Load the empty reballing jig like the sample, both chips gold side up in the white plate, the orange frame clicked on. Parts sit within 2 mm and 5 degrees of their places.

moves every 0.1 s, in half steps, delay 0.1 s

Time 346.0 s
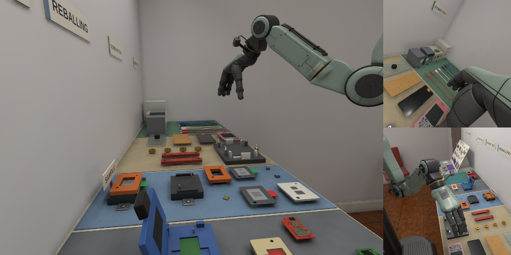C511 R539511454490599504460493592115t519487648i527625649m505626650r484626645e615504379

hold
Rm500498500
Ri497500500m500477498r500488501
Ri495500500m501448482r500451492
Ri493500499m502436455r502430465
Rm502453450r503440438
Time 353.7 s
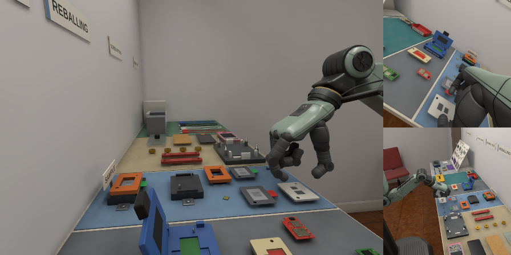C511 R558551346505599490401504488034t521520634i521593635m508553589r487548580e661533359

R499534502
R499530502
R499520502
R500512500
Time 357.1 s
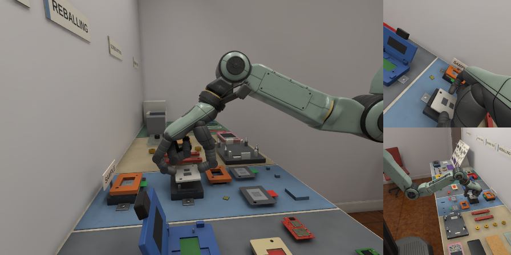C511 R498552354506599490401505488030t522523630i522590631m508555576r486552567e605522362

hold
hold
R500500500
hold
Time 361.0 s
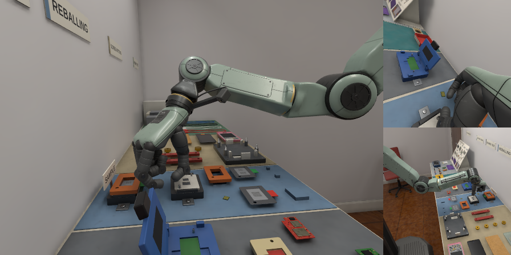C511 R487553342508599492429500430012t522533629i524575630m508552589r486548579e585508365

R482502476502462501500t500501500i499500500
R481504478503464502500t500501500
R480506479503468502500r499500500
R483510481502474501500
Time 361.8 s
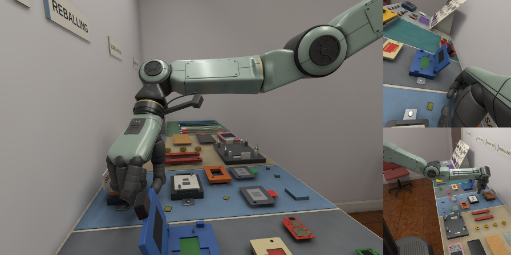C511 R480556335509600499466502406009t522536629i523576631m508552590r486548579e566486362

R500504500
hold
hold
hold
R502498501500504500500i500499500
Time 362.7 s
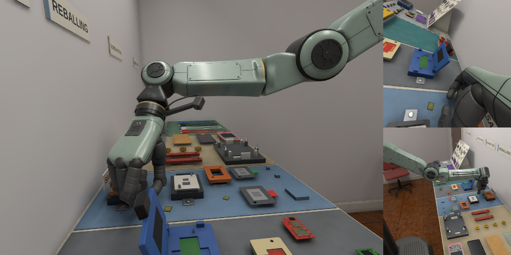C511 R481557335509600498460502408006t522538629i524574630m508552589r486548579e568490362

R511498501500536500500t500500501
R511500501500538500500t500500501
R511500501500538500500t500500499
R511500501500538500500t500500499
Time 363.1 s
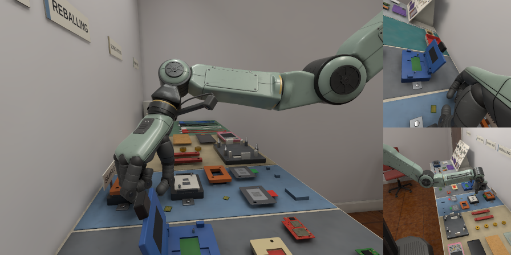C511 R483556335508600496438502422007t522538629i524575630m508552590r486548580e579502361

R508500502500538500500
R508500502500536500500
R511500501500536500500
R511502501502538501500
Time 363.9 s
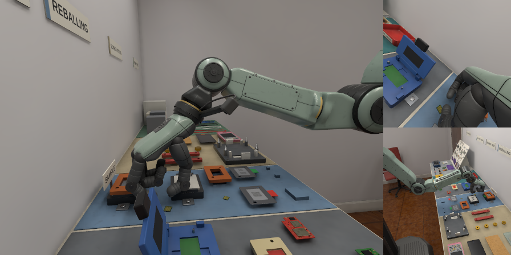C511 R486556336505600492406502466007t522538628i524575630m508552590r486548580e595516357

R511502501500536500500
R511500501500532500500
R509500500501528498500
R506502501503520499500
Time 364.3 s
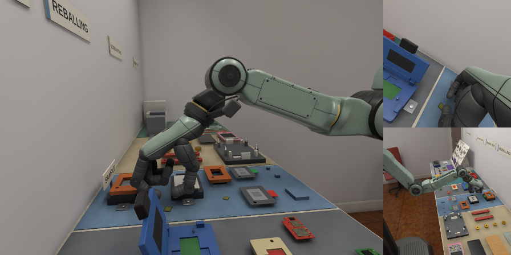C511 R489556337502600491400502493007t522538628i524575630m508552590r486548580e601520355

R504504500502512501500
R503504499500506500500
R500502500500504500500
R500502500
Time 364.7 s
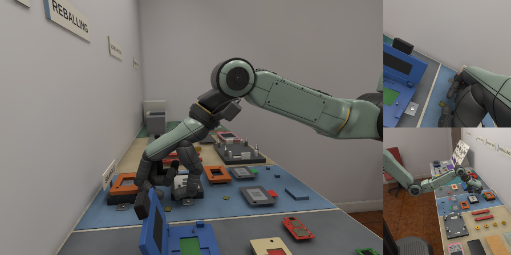C511 R490557337501600491400502507007t522538628i524575630m508552590r486548580e603520353

hold
hold
hold
R498510499
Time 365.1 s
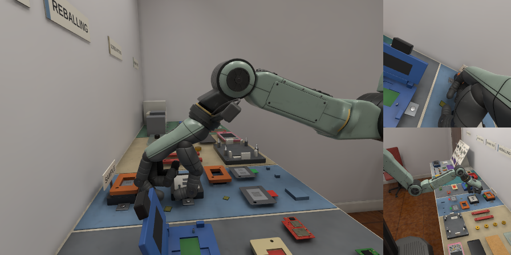C511 R490557337501600491400502508007t522538628i524575630m508552590r486548580e603520353

R497520498
R497522498
R497520498
R498514499
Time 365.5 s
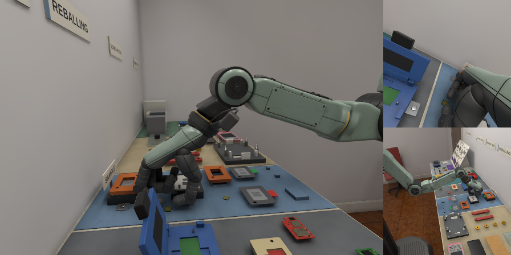C511 R489561336501600491400502508007t522538628i524575630m508552590r486548580e603521353

R500510500
hold
Ri500500501
Rt500501500i500499500m500500499r500500499
Rm500500497r500500497
hold
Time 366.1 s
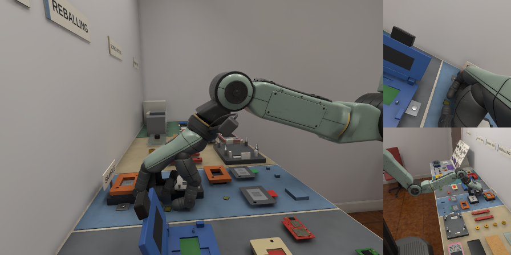C511 R489563336501600491400502508006t522538628i524574630m508552589r486548579e603521353

R503504499m500500497r500500497
Rm500500498
Rm500500498
hold
Rt500501500i500499500r500501499
Ri500498500m500500498r500501498
Rm500500497r500501497
Rt500502500m500500497
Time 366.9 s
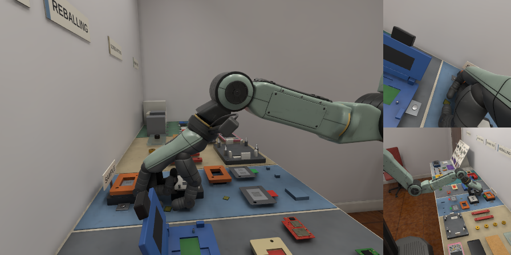C511 R489563336501600491400501508005t522539628i524574630m508552585r486549575e603521353

R500502500i500498500m500500497r500500498
hold
Rt500502499r500500499
Ri500499500
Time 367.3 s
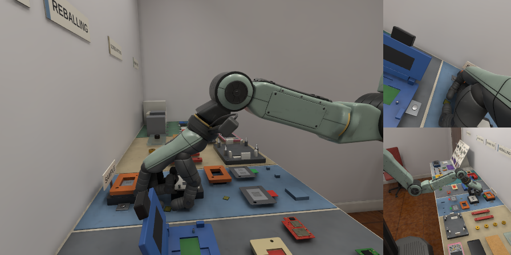C511 R489563336501600491400502508003t522541628i524572630m508553581r486550572e603521353

Rr500501499
Ri500498500
hold
Rt500501500
hold
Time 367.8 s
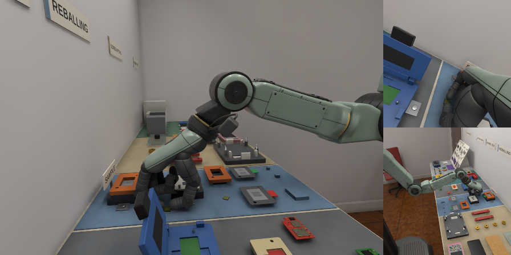C511 R489563336501600491400502508000t522542627i524571630m508552580r486551571e603521353

R500500500
Ri500498500
hold
Rt500502500
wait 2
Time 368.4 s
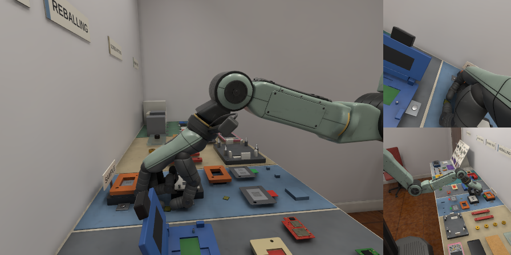C511 R489562336501600491400502508000t522542628i524571630m508552580r486551571e603521353

hold
Rt501502499i501497499
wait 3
R500496500
R500490500500502500500
R500484500500508500500
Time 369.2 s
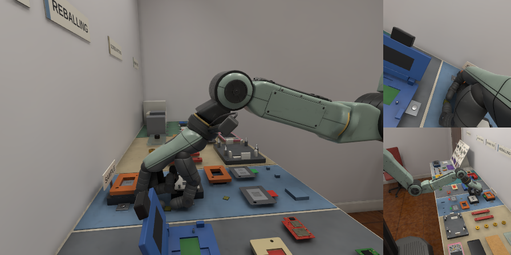C511 R489562336501600491400502509000t522542628i525570630m508552580r486551571e603521353

R501482498500516500500
R501480498500526500500
R500478500500534500500
R502480505500536500500
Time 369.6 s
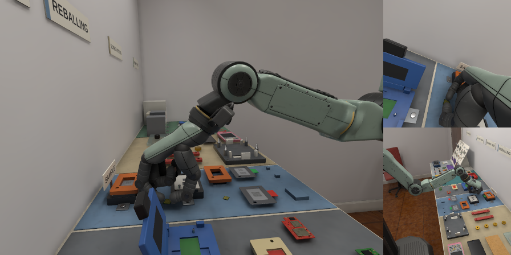C511 R489559336500600491402502520000t522542628i525570630m508552580r486551571e603520352

R504484509500536500500
R507488511500536500500
R508490514501536498500
R508494514501536498500
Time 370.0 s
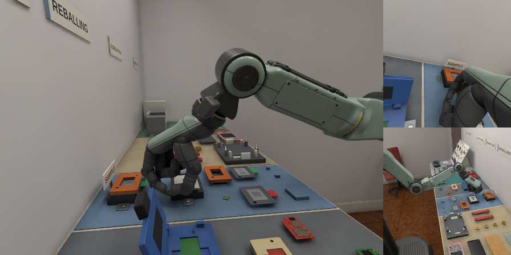C511 R490555338497600491413502550000t522542628i525570630m508552580r486551571e602520349

R507496516502536501500
R507498516502538501500
R508498514501536498500
R508500514501536498500
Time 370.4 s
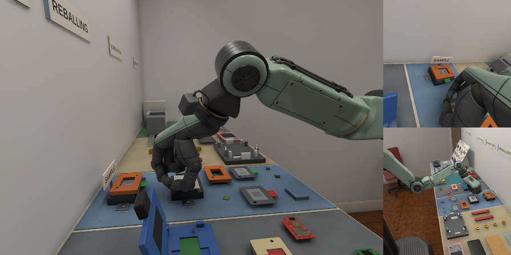C511 R492554342494600492431502572000t522542628i525570630m508552580r486551571e601519347

R507500516501536498500
R507500516501536498500
R510500515500536500500
R510500515500536500500
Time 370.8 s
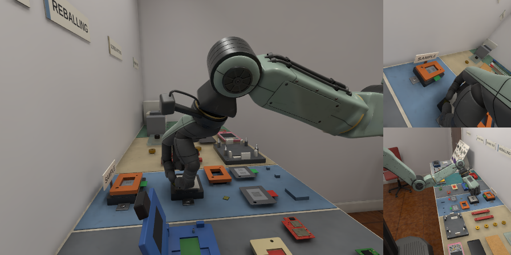C511 R493554345493600494453502588000t522542628i525570630m508552580r486551571e597516345

R509500517501536498500
R508500518501536498500
R508500518500536500500
R511502518500532500500
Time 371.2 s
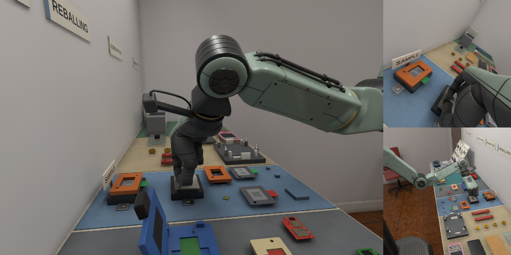C511 R495554349491600496480502598000t522542628i525570630m508552580r486551571e593513344

R509500517501526498500
R507506511499518497500
R502510505498512499500
R501510503
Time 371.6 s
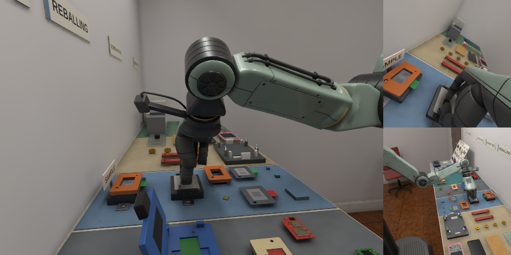C511 R497555352491600498497502600000t522542628i525570630m508552580r486551571e590511343

R500506500
hold
R500502500
hold
hold
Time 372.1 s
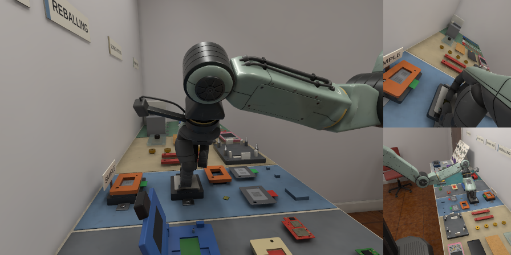C511 R497556352491600498499502600000t522542628i525570630m508552580r486551571e589510343

R503500499
R505500496
hold
R501504498
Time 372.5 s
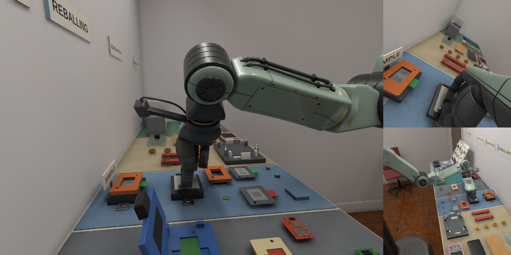C511 R497556352491600497499502600000t522542628i525570630m508552580r486551571e590511343

R500506500
R500506500i500499499
Rt500501500i500499500
Rt500499500i500501500
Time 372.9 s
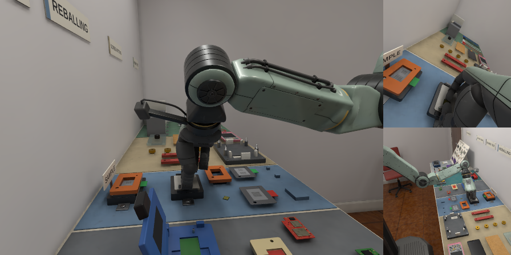C511 R498557352491600498499502600000t522542628i525570630m508552580r486551571e590511343

hold
Rt500498500i500502500
Rt500498500
Ri500502500
hold
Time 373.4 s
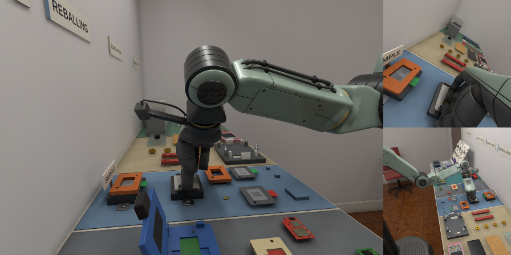C511 R498557352491600498499502600004t522540628i525573630m508552580r486551571e590511343

hold
R500498500
R500494500t500499500i500501500
R500488500500494500500t500498500i499502500m500500503r500499503
R500484500502488501500t500497500m500500506r500498505
R502488501502478501500m500500507r500499506
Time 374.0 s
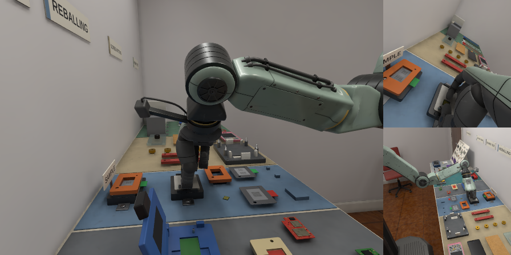C511 R497556352491600497497502600005t522539628i525574630m508552581r486550572e590511343

R502494501500468500500m500500505r500499505
R499496502500462500500m500500503
R499496502500462500500m500500502r500500502
R501496503499464502500
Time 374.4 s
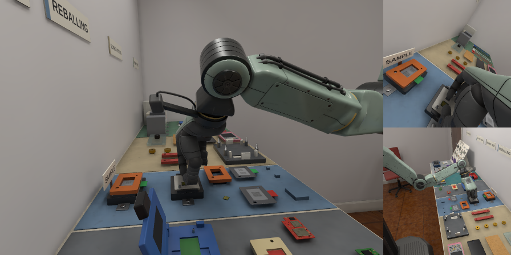C511 R498554352492600496475502597008t522537628i524575630m508552588r486548578e596515345

R501496503499464502500
R501496503502464501500
R498498503502464501500
R500500504499464502500
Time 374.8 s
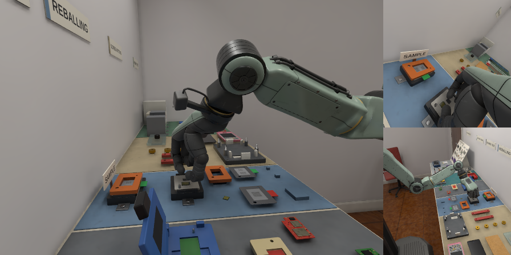C511 R498553352493600494452502588008t522537628i524575630m508552589r486549579e602520348

R500498504499462502500
R500498504500462500500
R500498504500464500500
R500500504499464502500
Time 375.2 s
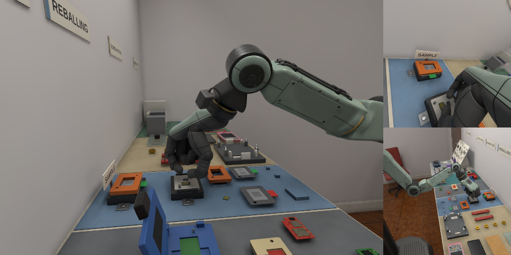C511 R497553353495600493427501568008t522537628i524575630m508552589r486549579e607522352

R500500504499464502500
R500500504499464502500
R500500504501464503500
R499500506502464501500
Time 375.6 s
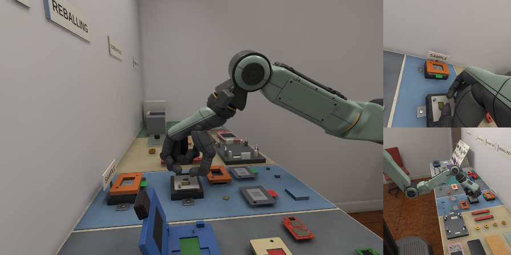C511 R497553354496600492412501548008t522537628i524575630m508552589r486549579e610524356

R499500506500464500500
R499498506500464500500
R500500504500464500500
R500500504499464502500
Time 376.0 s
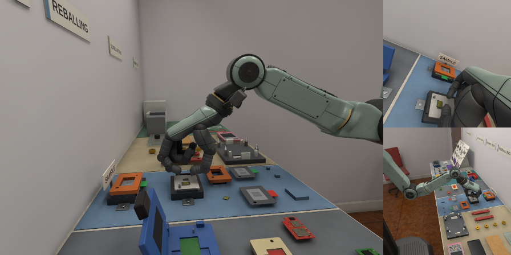C511 R497553355498600492402500518008t522537628i524575630m508552589r486549579e610524359

R499500506499464502500
R499500506500470500500
R500500504500480500500
R501500503498490499500
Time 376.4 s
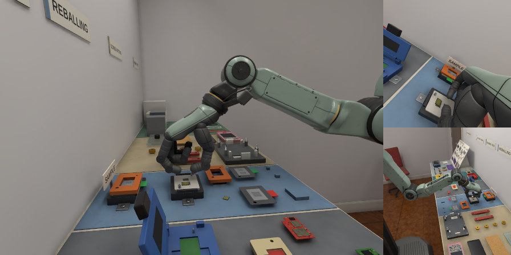C511 R497553356500600492400499492008t522537628i524575630m508552589r486549579e608523362

R500500500
R501500498500500500500
hold
R499502497
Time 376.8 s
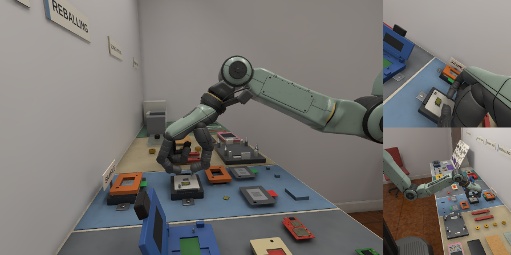C511 R497553357501600491401500488008t522537628i524575630m508552589r486549579e608523363

R498512483500506500500
R499520469500512500500
R499518477
R500512491
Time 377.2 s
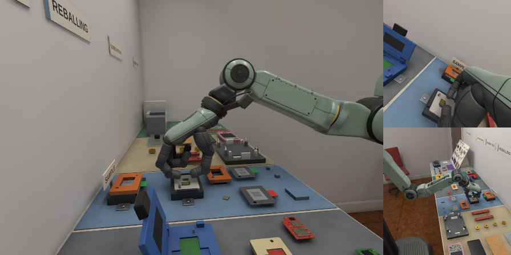C511 R497555354501600491400500491008t522537628i524575630m508552589r486549579e609524361

R500508500
R499506502
R503504502
R506502501
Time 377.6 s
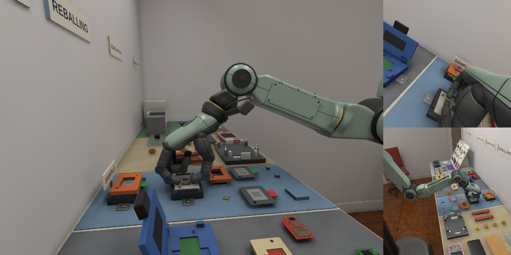C511 R497557352500600491400500493008t522537628i524575630m508552589r486549579e609524361

R509500500
R509500500t500500501i500501501
R502498501
R496494500
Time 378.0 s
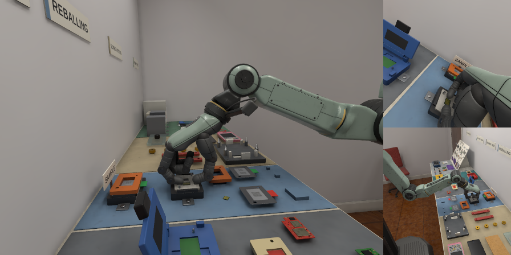C511 R499557352500600491400499493008t522537628i524575630m508552589r486549579e611525361

R491492495502498505500
R490490490502496513500
R486494485500494516500
R481500480500494516500
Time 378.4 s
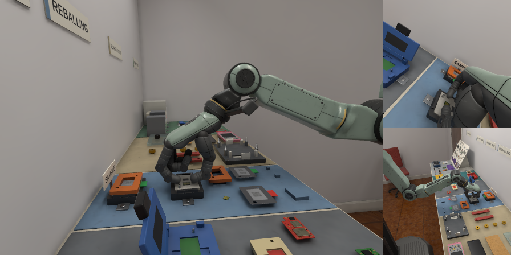C511 R497556351496600492400495492008t522537629i524576631m508552589r486549579e611525360

R486506485
R494508494
R498504503
R501502507
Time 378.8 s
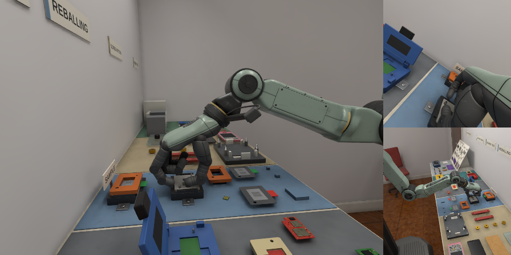C511 R494557348489599492401488489008t522537629i524576631m508552589r486549579e612525360

R500500509
R500500509
R499494506
R502488508
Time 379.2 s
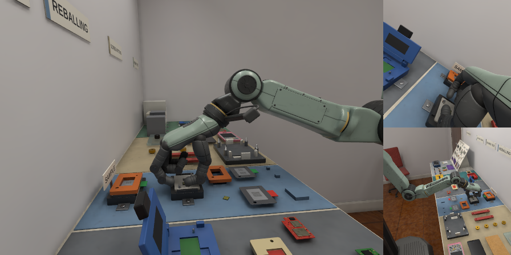C511 R494557350489599491401488489008t523537629i524576631m508552589r486549579e612525360

R513480526500500488500t498500499
R522478542499500477500
R516486532499500481500t498499500
Rt500500501
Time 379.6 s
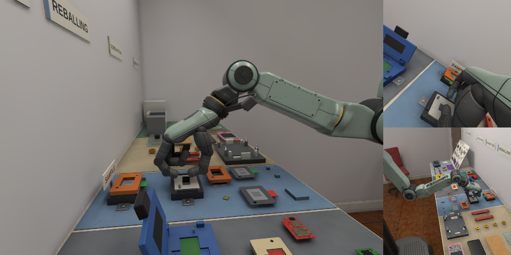C511 R497553355497600492401496489008t522537628i524576631m508552589r486549579e609524362

R502500501
Rt501500500
hold
R496498507
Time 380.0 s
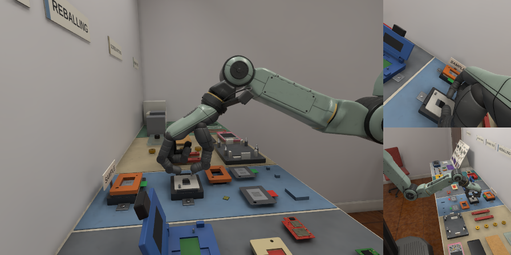C511 R497553356500600491401499489008t522537629i524576631m508552589r486549579e608523363

R496496511
R498498508
hold
hold
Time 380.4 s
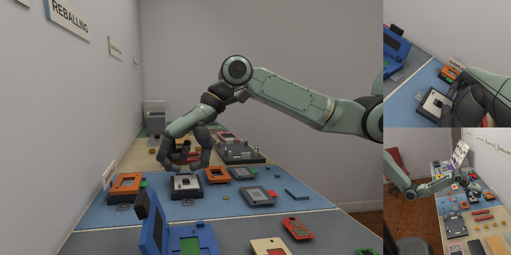C511 R497552358500600491401499489008t522537629i524576631m508552589r486549579e607523363

R500508496501502498500
R501518489500506496500
R503522490
R504520493
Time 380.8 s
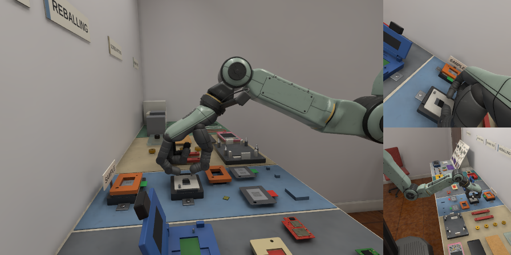C511 R497554357501600492400501490008t522537629i524576631m508552589r486549579e607523363

R502516497500502500500
R500512500
hold
hold
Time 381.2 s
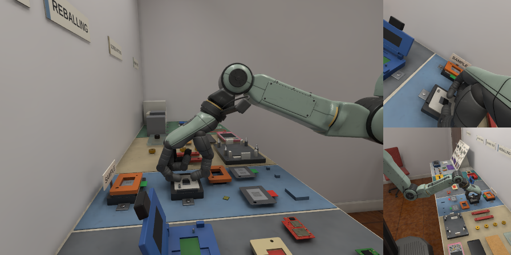C511 R497557356502600491400501492008t523537629i524575630m508552589r486549579e608523362

Rt500501500i500499500
Rt500504500i500495500
hold
hold
Rt500502500i501496500
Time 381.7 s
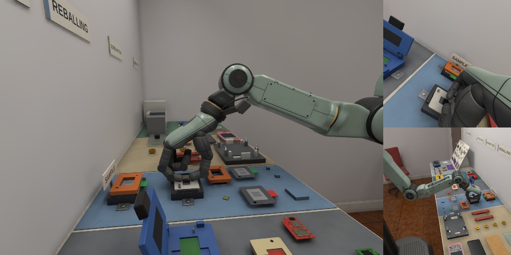C511 R497558356502600491400501492003t523540629i524571630m508552589r486549579e609523362

Rt500499500i500499500m500500499
Rt500500499m500500497r500500497
Rt500502499i500498499m500500496
Rm500500496r500500496
